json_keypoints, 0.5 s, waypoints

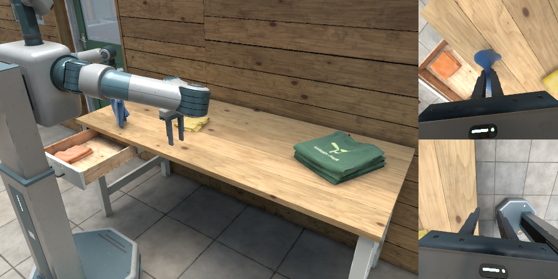R 393 -372 941, -1 0 -100, -99 14 1, 50. L 531 204 978, 1 -1 -100, 85 -53 2, 12. Base. Camera -569 -1301 1648, 70 54 -47, 60 -80 -3
{"right": {"points": [394.1, -371.8, 1061.1, 427.7, -376.8, 940.8, 358.5, -367.0, 941.4]}, "left": {"points": [529.8, 205.7, 1098.3, 545.0, 195.9, 978.6, 517.7, 212.9, 978.0]}, "base": [0.0, 0.0, 0.000]}

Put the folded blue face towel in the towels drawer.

{"right": {"points": [393.9, -371.7, 1061.3, 427.5, -376.7, 941.0, 358.3, -366.9, 941.6]}, "left": {"points": [395.7, 170.6, 1074.0, 409.2, 169.6, 953.9, 381.6, 170.0, 954.0]}, "base": [0.1, 0.0, 0.000]}
